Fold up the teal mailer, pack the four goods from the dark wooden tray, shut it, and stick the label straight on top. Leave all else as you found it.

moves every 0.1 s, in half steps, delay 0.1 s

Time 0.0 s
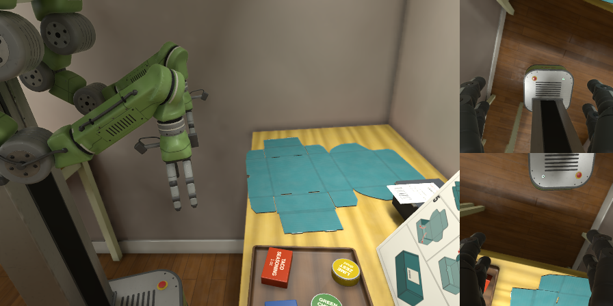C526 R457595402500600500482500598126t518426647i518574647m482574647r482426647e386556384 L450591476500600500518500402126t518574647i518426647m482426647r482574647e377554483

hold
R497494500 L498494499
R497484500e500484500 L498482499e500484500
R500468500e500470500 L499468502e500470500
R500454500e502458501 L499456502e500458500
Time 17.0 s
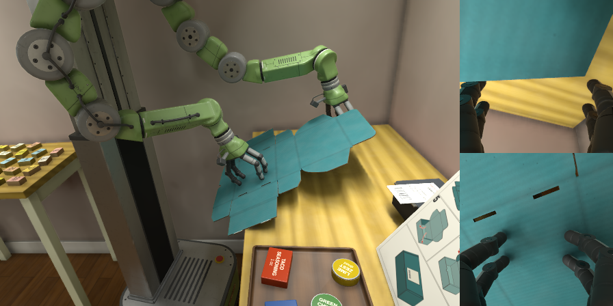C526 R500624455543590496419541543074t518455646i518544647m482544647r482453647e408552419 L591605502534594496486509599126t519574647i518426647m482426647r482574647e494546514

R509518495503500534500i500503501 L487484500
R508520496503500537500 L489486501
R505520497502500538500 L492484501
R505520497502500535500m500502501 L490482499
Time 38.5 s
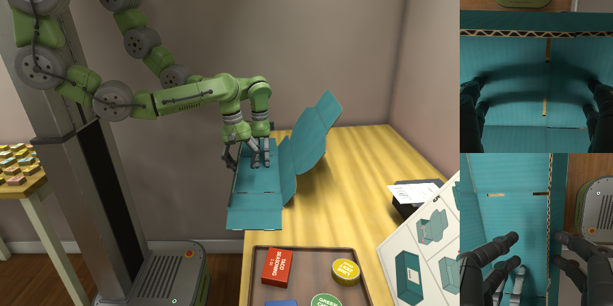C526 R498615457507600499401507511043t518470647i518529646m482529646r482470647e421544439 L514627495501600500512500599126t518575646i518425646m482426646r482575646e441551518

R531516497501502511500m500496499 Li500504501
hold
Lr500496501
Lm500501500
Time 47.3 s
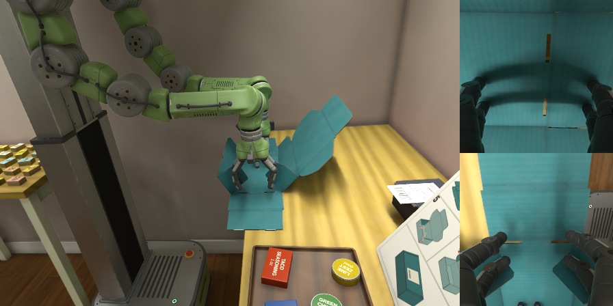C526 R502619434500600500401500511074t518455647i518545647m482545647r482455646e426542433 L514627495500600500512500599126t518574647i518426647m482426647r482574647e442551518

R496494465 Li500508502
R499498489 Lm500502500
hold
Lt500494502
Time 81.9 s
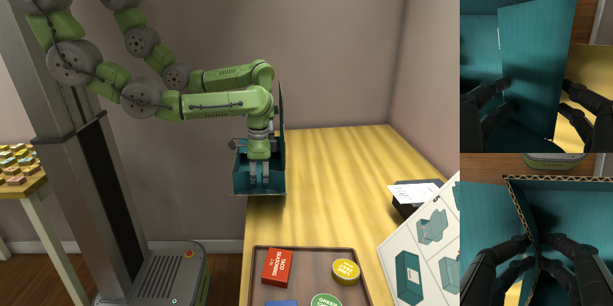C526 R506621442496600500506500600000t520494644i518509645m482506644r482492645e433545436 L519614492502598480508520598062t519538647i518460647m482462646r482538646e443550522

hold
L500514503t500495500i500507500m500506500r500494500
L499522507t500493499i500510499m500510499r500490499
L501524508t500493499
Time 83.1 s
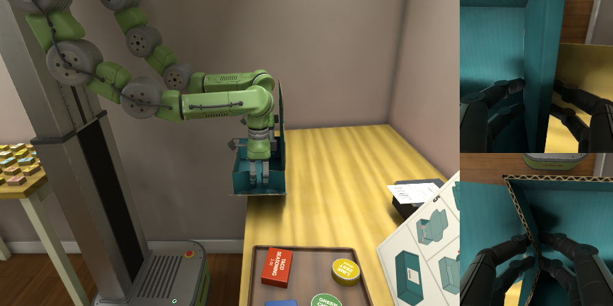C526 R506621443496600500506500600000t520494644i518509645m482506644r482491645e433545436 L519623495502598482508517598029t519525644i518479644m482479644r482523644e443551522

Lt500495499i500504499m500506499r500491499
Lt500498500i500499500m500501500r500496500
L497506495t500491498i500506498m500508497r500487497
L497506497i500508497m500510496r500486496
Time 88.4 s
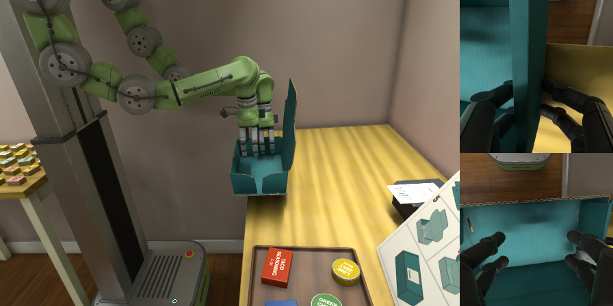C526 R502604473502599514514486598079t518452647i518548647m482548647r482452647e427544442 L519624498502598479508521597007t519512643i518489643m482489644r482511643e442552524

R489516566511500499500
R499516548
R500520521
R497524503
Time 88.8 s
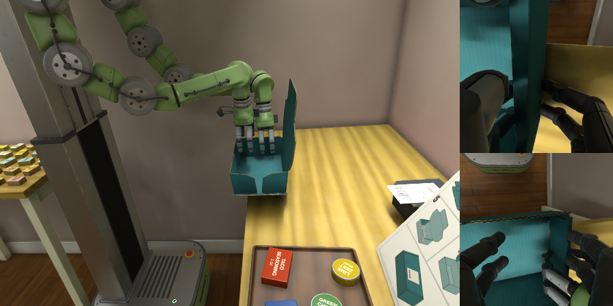C526 R500607488503598521514478597079t518452647i518548647m482548647r482452647e427546446 L519624498502598479508521597007t519512643i518489643m482489644r482511643e442552524

R494528492
R491530489
R488538487 Lr500499500
R485542487i500497501
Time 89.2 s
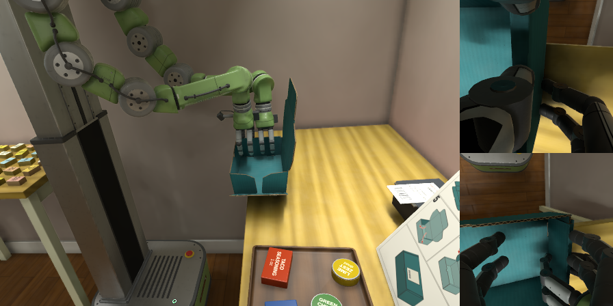C526 R500610488504597524513476596083t518452647i518551646m482551646r482452647e426547445 L519624498502598479508521597007t519512643i518489643m482489644r482511643e443552524

R486540488495500503500i500494501m500494501
Ri500491502m500491502
Ri500489502m500489502
R488534495i500487503m500487503 Lm500505498
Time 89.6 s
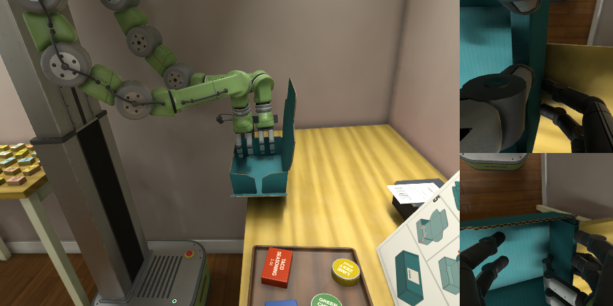C526 R500612487505596527513472595087t518452647i518556645m482555645r482452647e424548444 L519624498502598479508521597007t519512643i518489643m482489644r482511643e443552524

R490530497i500485503m500486503
R493520499i500484503m500485503
R496508502i500484503m500484503
R499498504i500484502m500485502
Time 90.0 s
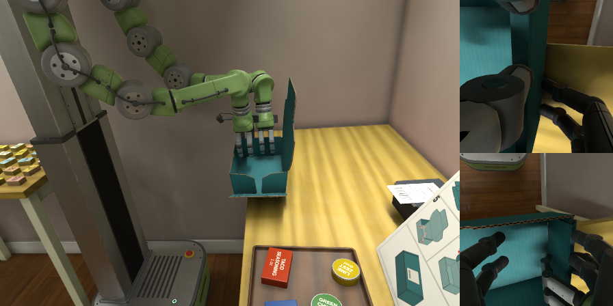C526 R500611488505596527513473595083t518452647i518551646m482551646r482452647e425548444 L519624498502598479508521597007t519512643i518489643m482489644r482511643e443552524

R500492503m500487501 Lr500499501
R500486500
R500482497
R500486497i500496500m500496500
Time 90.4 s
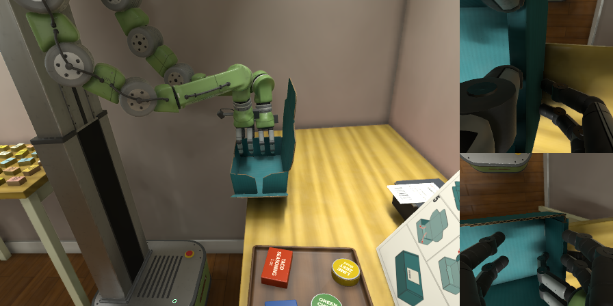C526 R500608488503597523514477596070t518452647i518538648m482539648r482452647e426546446 L519624498502598479508521597007t519512643i518489644m482489643r482511643e443552524

Ri500507499m500507499
Ri500510499m500509499
Rm500509499
R500496487496496499500t500504500i500496500m500495500r500504500 Li500501500m500503499r500499500
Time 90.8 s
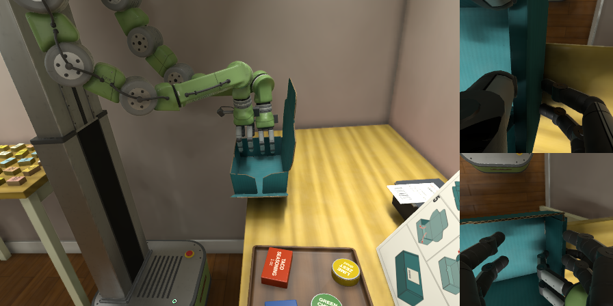C526 R500607488503597522514477596076t518452647i518544647m482544647r482452647e426546446 L519624498502598479508521597007t519512643i518489643m482489643r482511644e442552524

R503486450485482496500t500505500i500496500m500495500r500505500 Li500501500m500501500
R504478414477470493500t500505500 Lt500501500i500499500m500499500r500501500
R504476399475464492500t500505500i500496500m500496500r500505500 Lt500502500i500498500m500499500r500502500
R498478397478460492500t500504500r500505500 Lt500503500i500497500m500498500r500503500
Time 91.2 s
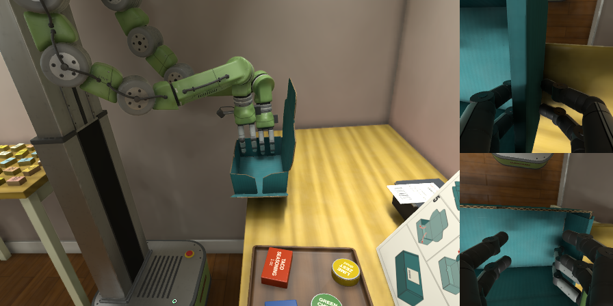C526 R501604476504599511498489599069t518457647i518542647m482541647r482457647e426545444 L519624498502598479508521597008t519512643i518488644m482487644r482511643e442552524

R492484394482456490500t500504500r500505500 Lt500503500i500497500m500498500r500504500
R488486396483454489500t500504499i500493499m500493499r500507499 Lt500508501i500492501m500491501r500510501
R485486396485454487500t500501500i500499500m500500499r500501500e456496471 Lt500511502i500489502m500488502r500512502e503500500
R486488407486460488500t500501500m500501500 Lt500510502i500489502m500489502r500511502
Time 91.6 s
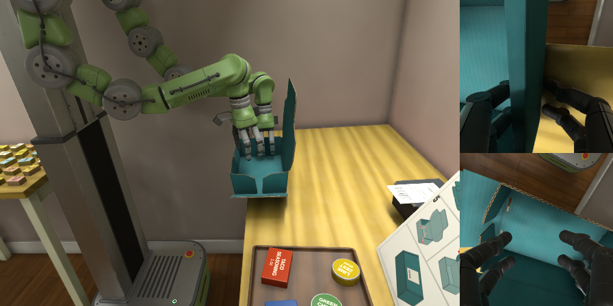C526 R500600450512599501461504592058t518462646i518536647m482535646r482463646e417545436 L519625498501598479508521597024t519521644i518481645m482480645r482520644e442552524

R491494445491476495500i500502500r500499500 Lt500507502i500492502m500493502r500507502
Lm500496501r500504501
R500500500 Lr500503501
Li500499500
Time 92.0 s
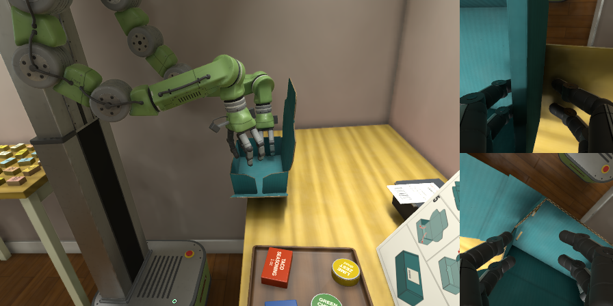C526 R499599443514599498452508587059t518462647i518538647m482538647r482462646e414545435 L519625498502598479508521597038t519527646i518473646m482473646r482526646e442552524

Li500499500
hold
R494498500 L494498500
L494498500
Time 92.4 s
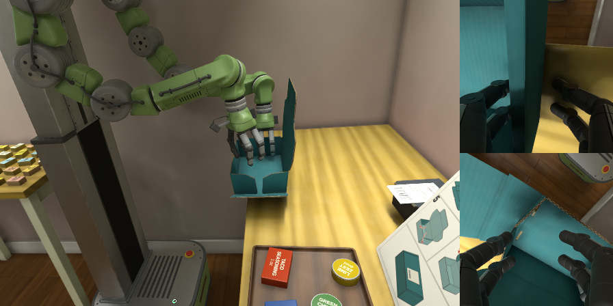C526 R499599443514599498452508587059t518462647i518538647m482538647r482463646e414545435 L519625498502598479508521597039t519527646i518472646m482473646r482528646e442552524

hold
hold
L488482498513502497500
L478462498525504498500
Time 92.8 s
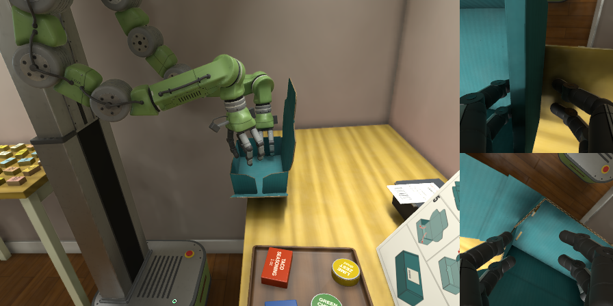C526 R499599443514599498452508587059t518462647i518538647m482538647r482463646e414545435 L518625498502598480508520598039t519527646i518472646m482473646r482528646e442552524

L477444496524504499500
L484432497518502500500
L491424498513500503500
R497500495498496499500 L495424493510500506500
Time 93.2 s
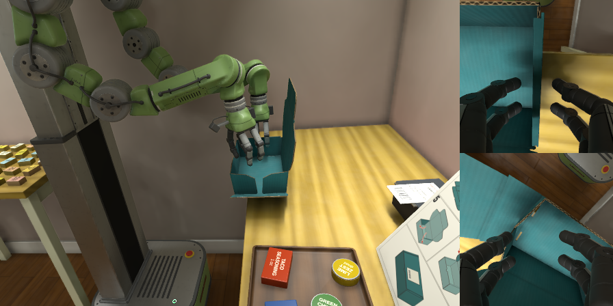C526 R499599443514599498452508587059t518462647i518538647m482538647r482463646e414545435 L515612498503600496510504599039t519527646i518472646m482473646r482528646e438553521

R482502462492478494500 L494454469508500506500
R467504428483462489500 L491486445
R459506408479454488500 L486504433
R458504407478454489500 L484512435
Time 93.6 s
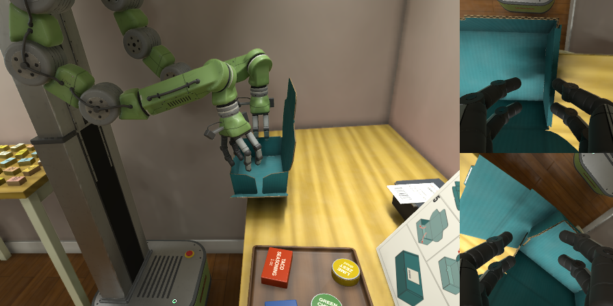C526 R495600433520598494437518575059t518462647i518538647m482538647r482463646e407546433 L513605491499600500510500600039t519527646i518472646m482473646r482528646e441550518

R461506413479462490500 L485532446
R465508421484472491500 L487556460
R470510427487478494500 L486572470498500499500
R474510434490484497500 L487576476
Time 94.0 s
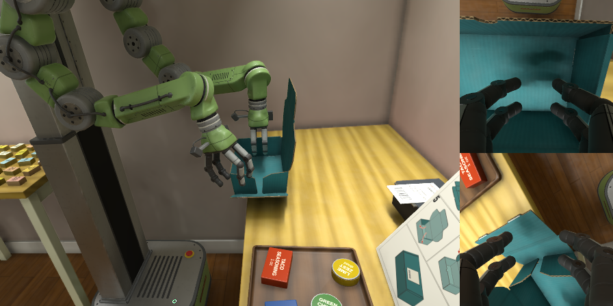C526 R486602412530595487420532551059t518462647i518538647m482538647r482462646e391547432 L510616479499600501510499600039t519527646i518472646m482473646r482528646e441550512

R482506453491490498500 L487562484
R488502474494494498500 L489544491
R493500489 L490532499
L490524502
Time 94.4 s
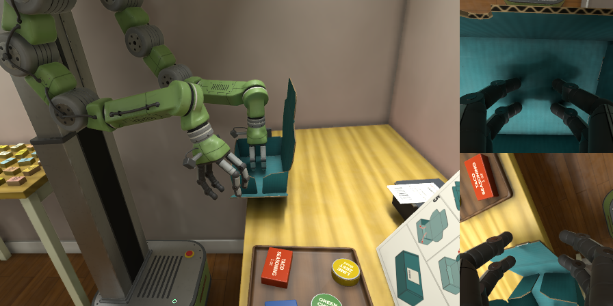C526 R484603405532594485418535545059t518462647i518538647m482538647r482462646e389548433 L508626476499600500510500600039t519527646i518473646m482473646r482528646e441551511

L492520504m500499501
Lm500498501r500499501
Lt500501501i500498501
Lm500497501
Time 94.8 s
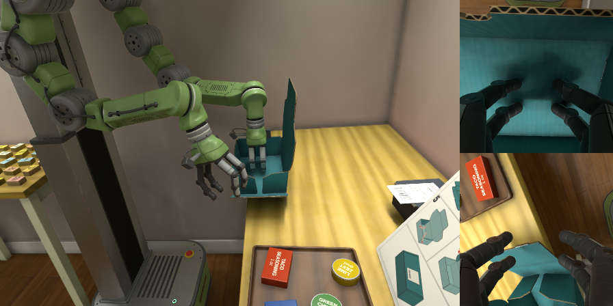C526 R483603405532594485418535545059t518462647i518538647m482538647r482462646e389548433 L508626476501600500510500600038t519528646i518473646m482474646r482529646e441551511

Li500498502
Lt499501501i500497502r500498501
R503498503 Lm500496501
R504498501
Lr500498501
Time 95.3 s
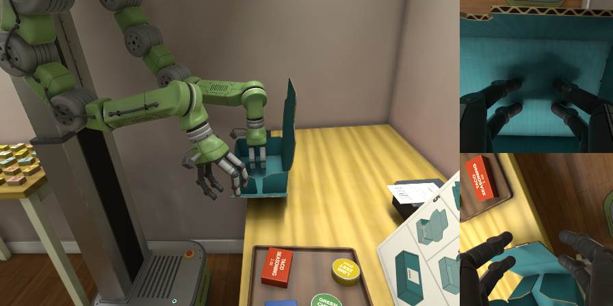C526 R484602405532594485418535545059t518462647i518538647m482538647r482462646e389548433 L508626476501600500510500600038t518528647i518473646m482473646r482529646e441551511

Li500496502m500496502
Lr500498501
hold
R502512494498498499500 Li500495502
R501534480498496496500 Lt500501500
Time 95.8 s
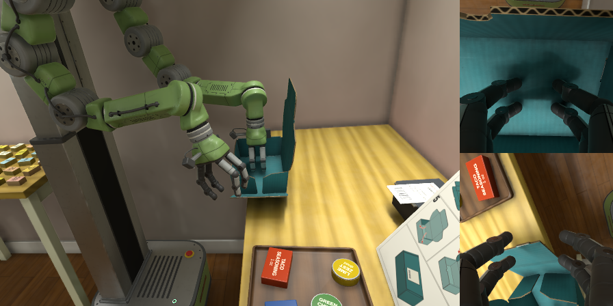C526 R484603405532594485418535545059t518462647i518538647m482538647r482462646e390548433 L508626476501600500510500600038t518528647i518473646m482473647r482529647e441551511

R505544473498494493500 Lm500495501
R512540473496494492500 Lr500497501
R522526480498494490500 Li500494502
R533510491499496489500
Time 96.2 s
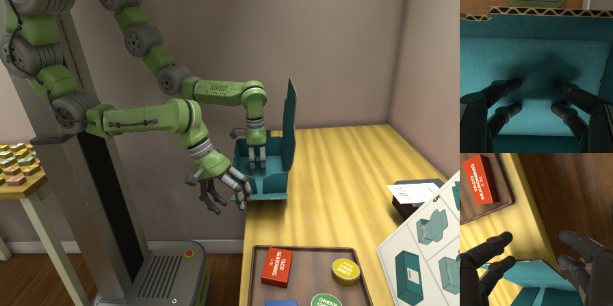C526 R486611399537592485418540541059t518462647i518538647m482538647r482463646e389550433 L508626476501600500510500600039t518528647i518473647m482473647r482528647e441551511

R533492504503500490500
R524472521509504495500 Lt501501500
R516456534515506497500 Li500494501r500497500
R512448542518508500500 Li500493501
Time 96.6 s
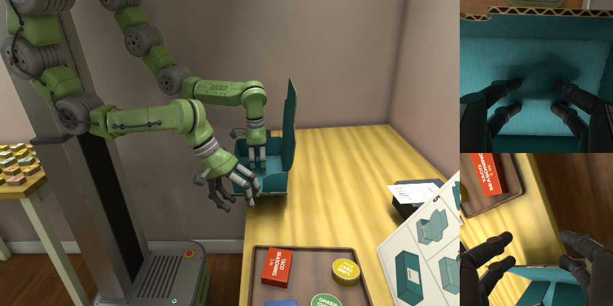C526 R491608402542590489421543543059t518462647i518538647m482539647r482463646e392550432 L508626476501600500510500600040t518529647i518473647m482472647r482528647e441551511

R514448548517510501500m500498500 Lt500499500
R520452554512512505500m500497500 Li500493502
R524460559511516509500m500496500
R527466562514526512500
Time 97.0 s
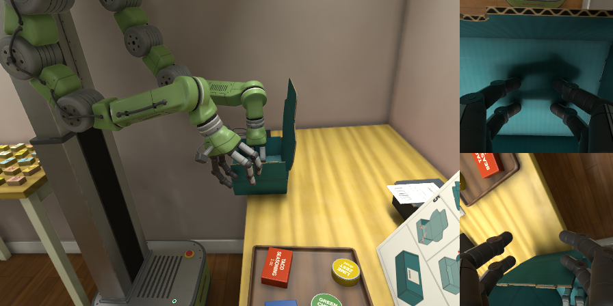C526 R494597413540592495424536554059t518462647i518538647m482542647r482463646e394548432 L508626476501600500510500600040t519528647i518472646m482471647r482528647e441551511

R525478560520538517500m500494500 Lt499500500r500498500
R518492562524548521500m500495500 Lm500497500
R512504560529556524500 Lm500498500
R506516552531562526500 Li500496501
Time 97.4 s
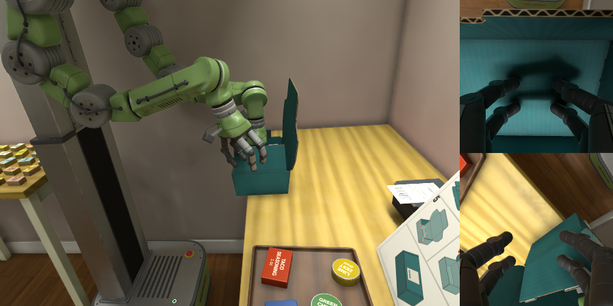C526 R498594426527596499441517579059t518462647i518538647m482536647r482463646e404546431 L509626476501600499510501600041t518528646i518470647m482470647r482528646e441551511

R501524545533566525500m500500499 Li500497502
R498530540535564527500m500502500
R496536536535558527500m500504500 Lm500500501
R497540531532550524500i500501500m500506500 Li500498502r500498501
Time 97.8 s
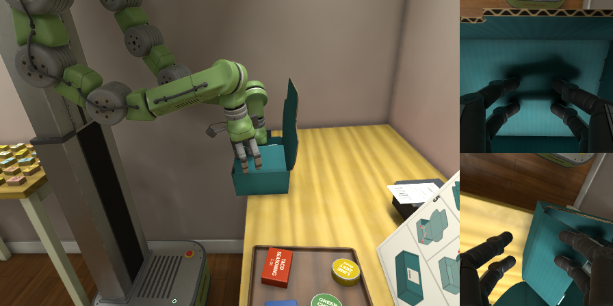C526 R498600436510598515484487598058t518462647i518536646m482533646r482463646e414546431 L509626476501600499510501600041t518528646i518470646m482470647r482528646e441551511

R497538526526536519500i500504500m500505500
R497532519517520511500
R498528514509508505500i500505501m500501501 Lm500500501
R500522513502504501500i500505501 Lm500501500
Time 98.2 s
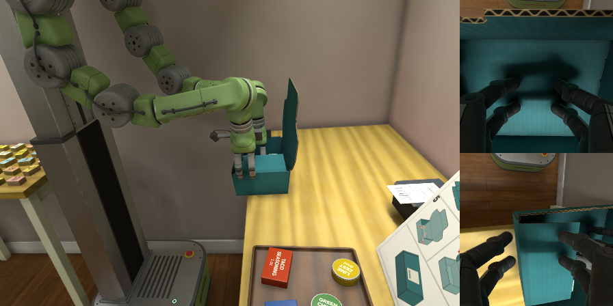C526 R497607441503596529509470595058t518462647i518536646m482538646r482463646e419547430 L509626476501600499510501600041t518528646i518471647m482471647r482528647e441551511

R500522513494502500500 Li500498502
R501524508487500500500 Lt501500500
R499526507483498501500i500499500
R499528507483498501500i500498500 Li500498501
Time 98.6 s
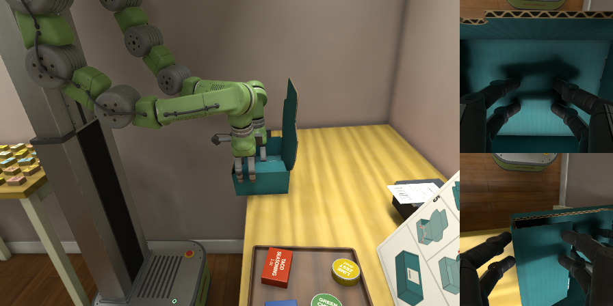C526 R497612443503597524510475596063t518462647i518540647m482538647r482462646e419548431 L509626476501600499510501600041t518528646i518471647m482471647r482529647e441551511

R500522506486500501500r500500501 Lm500502499
R499514504 Li500499501
Lr500497500
hold
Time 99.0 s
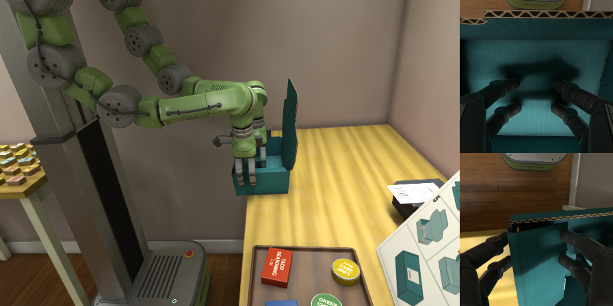C526 R497615443502599517510483598061t518461647i518538647m482538647r482461647e419548432 L509626476501600499510500600041t519528646i518471647m482473646r482528646e441551511

Rt500502500 Lm500500501
R500510500t500501500i500494500
R498518496t499500500i500490500 Lt499500500
R498522493t500507499i500491498m500490498r500510498 Li500500501
R498522493
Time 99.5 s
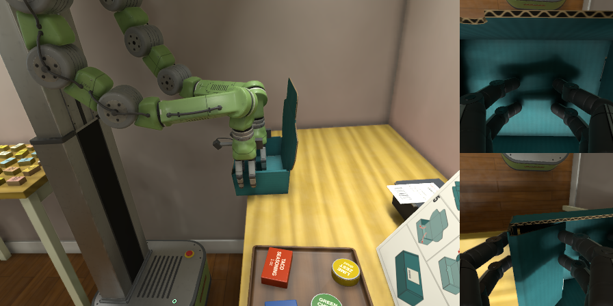C526 R497617443502598517510483598058t518461647i518535647m482538647r482462647e420549432 L509626476501600499510501600041t519528646i518471647m482472647r482528646e441551511

R498522493t500507499i500493498m500490498r500510498
R500522494t500505500i500492499m500492500 Lm500499500
R498522496t500505500i500491499m500492499r500506500 Li500501502
R498522496t500508499i500489498m500489498r500510499 Lr500496501
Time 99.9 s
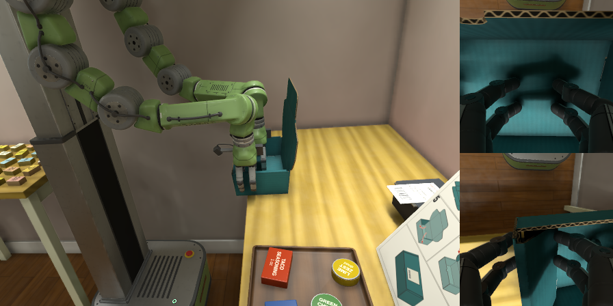C526 R497621441502599517510483598044t518469646i518529645m482529646r482470645e420550432 L509626476501600499510501600041t518528646i518471647m482472647r482528646e441551511

R497520497t500509499i500489498m500490498r500512499
Rt500510498i500490498m500490498r500513498
R497508503t500509498i500491498m500491498r500513498 Li500501501
Rt500509498i500492498m500492498r500512498
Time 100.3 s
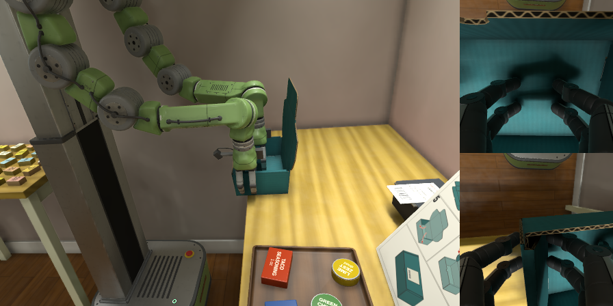C526 R497623440502599516510484598027t518476645i518519644m482520644r482477644e420550432 L508626475501600499510501600040t518528646i518472647m482472647r482529647e441551511

R499506507t500506499i500495499m500495499r500509499 Lr500495500
Rt500507499i500495499m500494499r500511498
R498504506t500509498i500493498m500492498r500514497
R497506503t500510497i500492497m500491497r500515496
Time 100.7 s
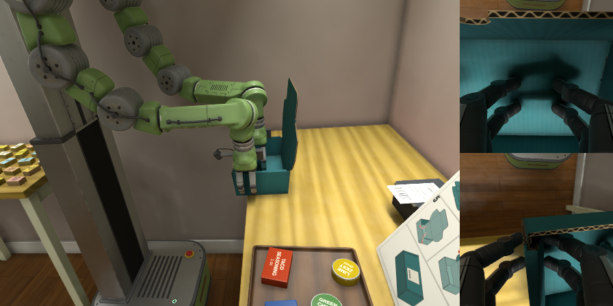C526 R497623439502599516510484598021t518478645i518515644m482516644r482479644e420550432 L508626475501600500510500600040t518528646i518472647m482472647r482529647e441551511

R499504502t500515496i500488496m500487496r500520495 Lr500494499
Rt500514496i500488496m500487495r500520494
R499502504t500514496i500487495m500487495r500519494
R499502504t500513495m500488495r500519493 Li500500501
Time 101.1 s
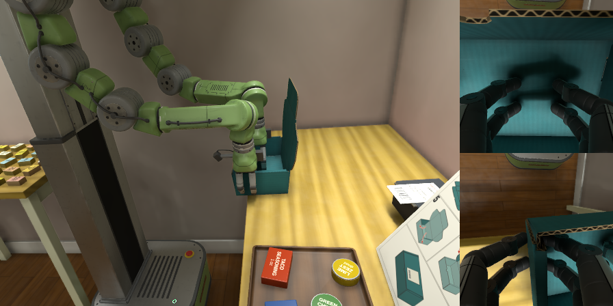C526 R497624438502599516510484598007t518485644i518508642m482509642r482486643e420550431 L508626475501600499510500600039t518528646i518473646m482472646r482527646e441551511

R500500503t500515494i500487495m500486494r500520492 Lt501499500i500498501
R499498502i500486494m500485493r500521491
R499496502t500515494i500484493m500483492r500521491 Li500498501
R500496503503500500500t500515493i500482491m500481491r500522490 Lr500498500
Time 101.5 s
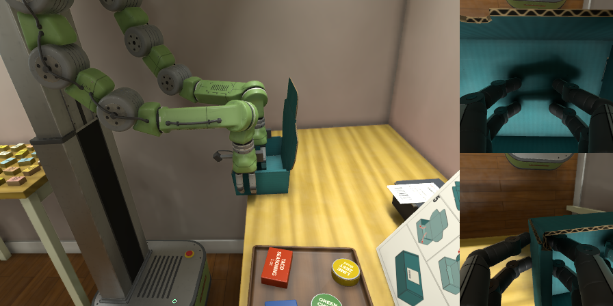C526 R497624437502599517510483598004t518488643i518508643m482509643r482489643e420550431 L509626476500600499510501600039t518528646i518473646m482471646r482526646e441551511

R500494503t500516492i500481490m500480490r500523489 Li500498501m500501500r500499500
R499494502503500500500t500517492i500480489m500479489r500524488 Lt500500501r500500501
Rt500517491i500479488m500478487r500525487
R500492503t500518490i500477487m500476486r500526486
